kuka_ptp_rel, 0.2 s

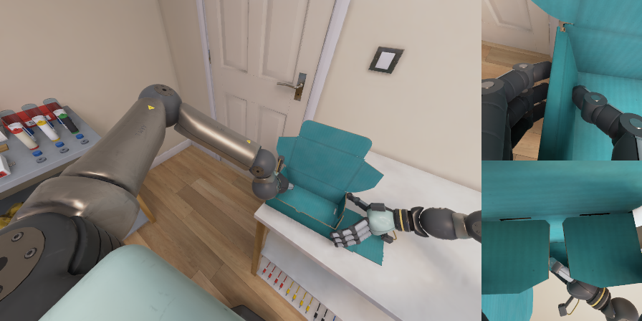R joints 67 51 -81 93 -45 28 -45, 555 -95 845, 1 82 -57, -100 2 0, 126, tips 0 -95 132, 23 93 134, 0 94 134, -23 94 134. L joints 96 33 -119 116 -50 -54 -109, 608 128 840, 75 -3 -66, -3 -100 1, 17, tips 0 17 143, 23 -16 146, 0 -17 147, -23 -18 147. Torso joints 660. Base. Head 29 43. Camera 127 40 1392, 63 36 -69, 49 -87 0

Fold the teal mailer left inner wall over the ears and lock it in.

L: PTP_REL {A1 0.03, A2 -0.14, A3 0.19, A4 0.04, A5 -0.45, A6 0.02, A7 0.37}
L: GRIP(1.7)
L: SET_thumb({thumb_x 0.0, thumb_y 6.0, thumb_z 3.1})
L: SET_index({index_x 0.0, index_y -3.9, index_z 1.8})
L: SET_middle({middle_x 0.0, middle_y -4.1, middle_z 2.3})
L: SET_ring({ring_x 0.0, ring_y -4.3, ring_z 1.9})
